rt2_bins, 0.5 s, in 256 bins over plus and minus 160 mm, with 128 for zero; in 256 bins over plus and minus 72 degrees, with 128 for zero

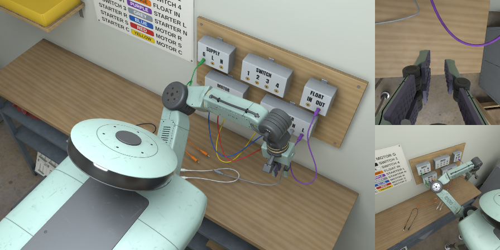R 531 -256 287, 16 -16 -97, 1 -99 17, 19. Base. Camera -239 -438 1410, 52 37 -77, 56 -83 -1

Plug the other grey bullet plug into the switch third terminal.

0 127 197 117 130 137 167 215 128 128 128
